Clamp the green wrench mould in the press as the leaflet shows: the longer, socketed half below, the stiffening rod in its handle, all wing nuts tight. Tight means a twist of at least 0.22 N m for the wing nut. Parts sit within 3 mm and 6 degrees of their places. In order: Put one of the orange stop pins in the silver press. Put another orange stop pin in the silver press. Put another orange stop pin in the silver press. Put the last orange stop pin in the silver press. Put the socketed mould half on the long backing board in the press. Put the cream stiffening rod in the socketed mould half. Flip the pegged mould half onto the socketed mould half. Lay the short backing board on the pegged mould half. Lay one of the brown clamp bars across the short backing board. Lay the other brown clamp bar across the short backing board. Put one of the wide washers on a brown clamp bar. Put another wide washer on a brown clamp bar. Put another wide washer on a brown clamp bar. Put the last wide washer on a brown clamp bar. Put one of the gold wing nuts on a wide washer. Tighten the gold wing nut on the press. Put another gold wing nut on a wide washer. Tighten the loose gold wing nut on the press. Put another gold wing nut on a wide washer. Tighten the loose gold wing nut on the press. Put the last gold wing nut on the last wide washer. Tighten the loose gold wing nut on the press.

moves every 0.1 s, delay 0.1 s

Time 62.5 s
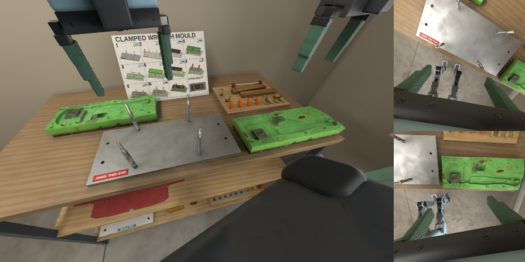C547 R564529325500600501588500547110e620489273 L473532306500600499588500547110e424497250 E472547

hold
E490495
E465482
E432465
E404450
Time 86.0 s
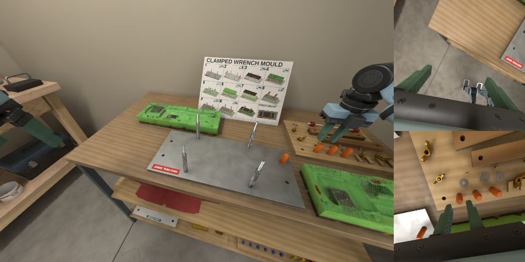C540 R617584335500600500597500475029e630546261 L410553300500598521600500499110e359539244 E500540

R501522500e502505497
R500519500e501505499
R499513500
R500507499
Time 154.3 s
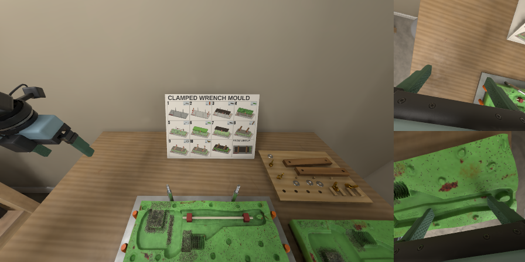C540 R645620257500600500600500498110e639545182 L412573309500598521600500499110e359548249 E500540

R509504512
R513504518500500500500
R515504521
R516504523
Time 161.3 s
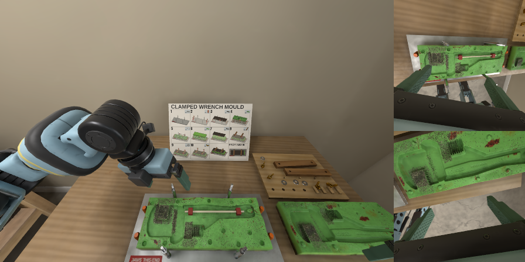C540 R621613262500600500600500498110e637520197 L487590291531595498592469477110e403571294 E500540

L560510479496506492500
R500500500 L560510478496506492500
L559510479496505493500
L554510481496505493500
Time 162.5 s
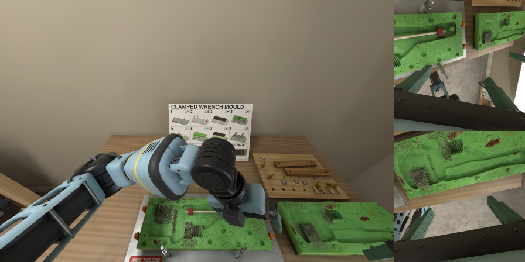C540 R621612262500600500600500498110e637520197 L533598274546587482581450469110e438580298 E500540

hold
R501501501501501500500
R503503502502503500500
R505504503503504499500e498495502
R506505504504504499500e497491503
R507506505505505499500e497490504
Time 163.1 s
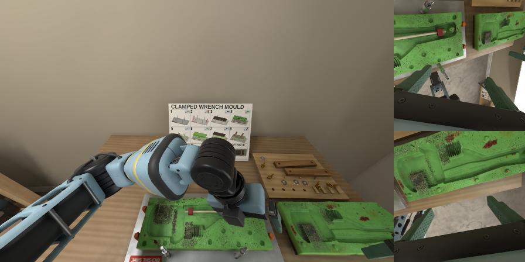C540 R622614263501600502600499495110e637519197 L533598274546587482581450469110e438580298 E500540

R509506505506506499500e497489505
R510506506507507499500e496487506
R511507506507507499500e496486507 L500500500
R512507506508507500500e495485509
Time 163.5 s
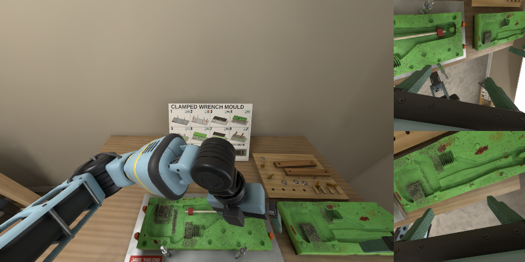C540 R626616265503599511599499486110e635514200 L533598274546587482581450469110e438580298 E500540

R512505506509506500500e494484510
R512504505509506500500e494483512
R510503504509505501500e493483515
R509502504509505503500e493483517
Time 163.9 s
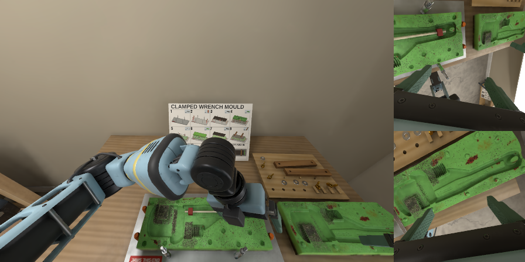C540 R631619268505597523597501476110e633508205 L533597274546587482581450469110e438580298 E500540

R507501503509504504500e493484520
R505499502508503505500e492485521
R502499501507501506500e491486523
R499497500507500507500e491487526
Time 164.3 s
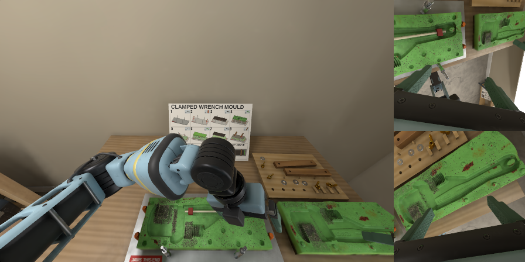C540 R634620269501593536595510471110e630501213 L533598274546587482581450469110e438580298 E500540

R494496498506500509500
R491495496504500511500
R490494494503499512500
R487493493501498513500e491494531
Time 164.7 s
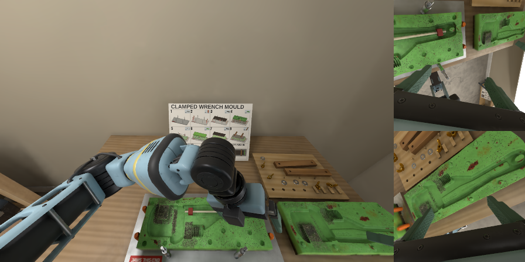C540 R632618268489589544593525473110e626495224 L533597274546587482581450469110e438580298 E500540

R485492492500498513500e491496531
R484491491499498514500e492499529
R484491490498499515500e493501527
R483490489496499514500e492502526
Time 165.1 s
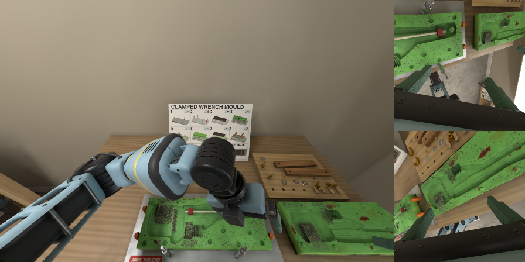C540 R626615265470585543587543476110e622494237 L533598274546587482581450469110e438580298 E500540

R484489489496499513500e492502524
R485489490496499513500e494504522
R487490490495499513500e495505520
R489491491495499511500e496505517
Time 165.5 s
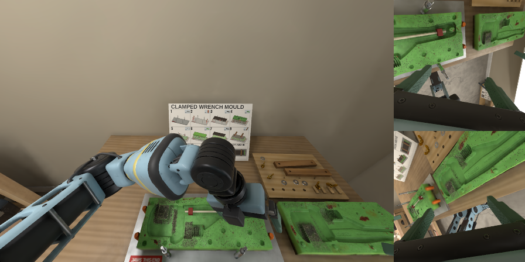C540 R618610260452579538576559474110e619495248 L533598274546587482581450469110e438580298 E500540

R490492493495500509500e496504514
R492493494496500508500e497504511
R494494495497500506500e498504508
R496496497498500504500e498502506
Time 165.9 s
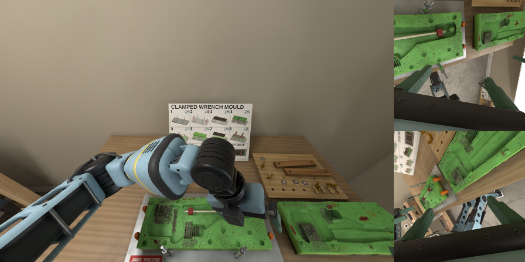C540 R614606257440574532567568470110e617497255 L533598274546587482581450469110e438581298 E500540

R498498499
hold
hold
R500500500
B499498502
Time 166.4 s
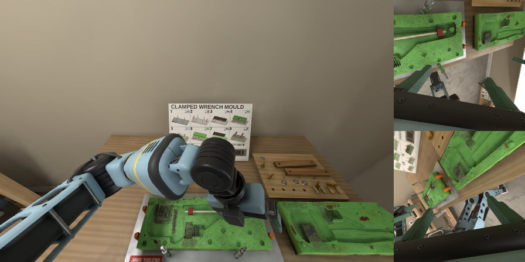C540 R613605256438572531565569468110e617497256 L533598274546587482581450469110e438580298 E500540

B498493506
B496489510
B495485513
B493481515
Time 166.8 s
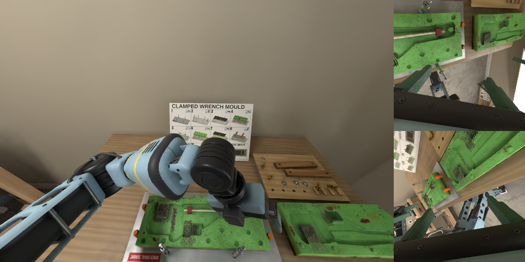C540 R613605256438572531565569468110e617497256 L533598274546587482581450469110e438580298 E500540

B492478518
B491474522
B491471524
B490469527
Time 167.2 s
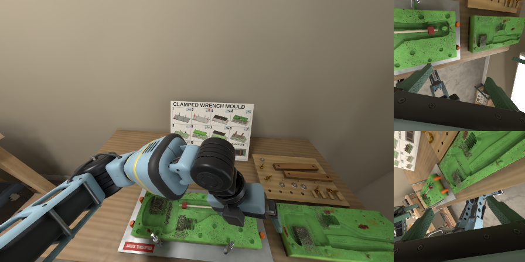C540 R613605256438572531565569468110e616497255 L533597274546587482581450469110e437580299 E500540

B489467529
B489465530
B488463531
B488462531
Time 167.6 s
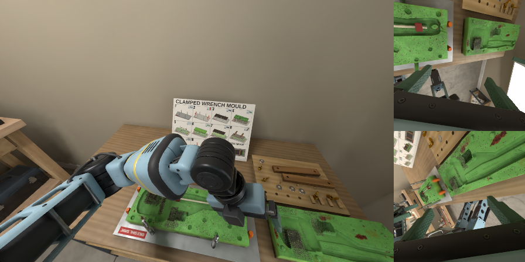C540 R613605256438572531565569468110e616497255 L533597274546587482581450469110e437580300 E500540

B488462532
B488462532
B488463532
B488464531
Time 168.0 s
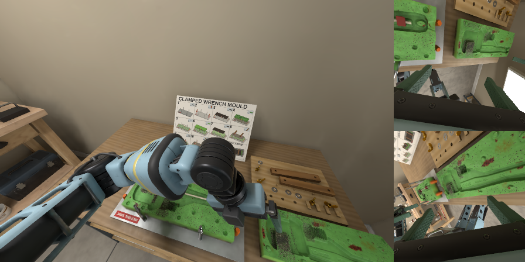C540 R613605256438572531565569468110e615497255 L533598274546587482581450469110e437580300 E500540

B488465530
B489467528
B490469527
B491471524
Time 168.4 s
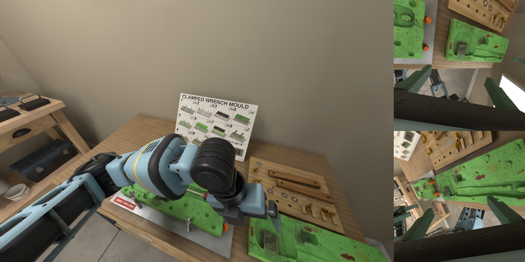C540 R613605256438572531565569468110e615497256 L533598274546587482581450469110e437580300 E500540

B491474521
B492478519
B494482516
B495485513
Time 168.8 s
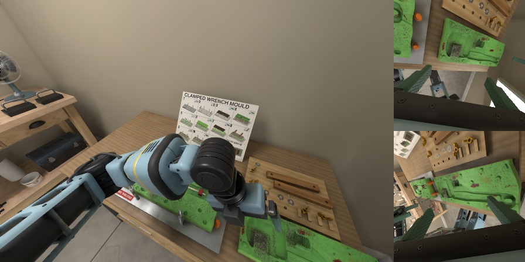C540 R613605256438572531565569468110e616497256 L533598274546587482581450469110e437580299 E500540

B496489509
B498493506
hold
hold
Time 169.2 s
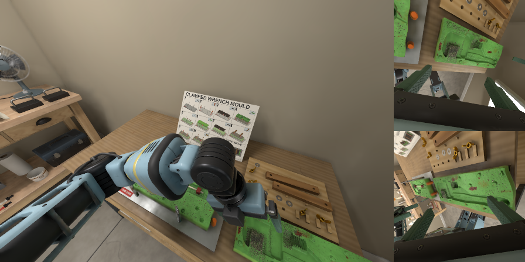C540 R613605256438572531565569468110e616497256 L533598274546587482581450469110e437580298 E500540

hold
hold
hold
E498500
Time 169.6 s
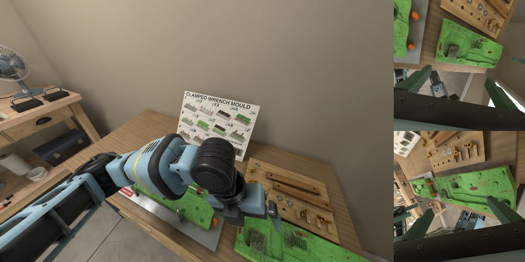C540 R613605256438572531565569468110e617497256 L533598274546587482581450469110e438580298 E500540

E484502
E456504
E422508
E394510
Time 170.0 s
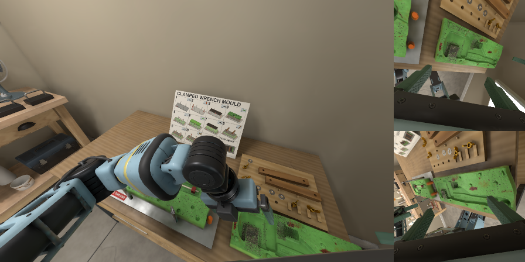C540 R609605268435572524568569475110e613497268 L528597277548587487584450477110e431580291 E494541

E381511
E387511
E410509
E444505
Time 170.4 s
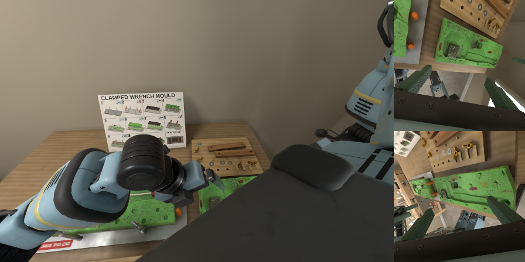C543 R578604315431572491571569510110e581496317 L502596285548587511585450520110e409579252 E466543

hold
hold
hold
hold
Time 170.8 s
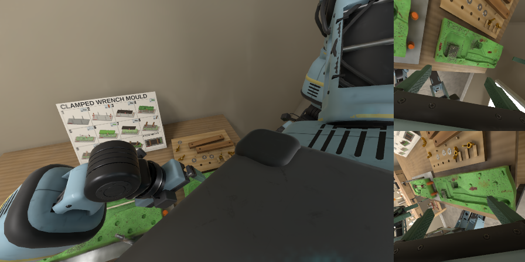C544 R565604325433572481569569520110e568495328 L494596285546587518581450531110e407579239 E458544

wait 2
E503500
E519499
E548496
E581492
E607490
